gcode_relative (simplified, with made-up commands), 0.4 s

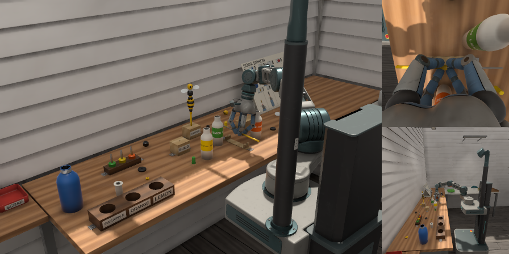R 575 -284 69, -2 27 -96, 75 -63 -19, 13, tips 0 -16 157, 16 0 156, 0 16 157, -17 0 157. Base. Camera -640 900 859, 73 -54 -41, -61 -80 -3

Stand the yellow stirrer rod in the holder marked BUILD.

G91 G1 X26.7 Y8.7 Z74.2 A-1.8 B-8.6 C-2.8 S0.0
M100 (index) -0.1 -1.0 -0.1
M100 (ring) 0.2 -1.0 0.1
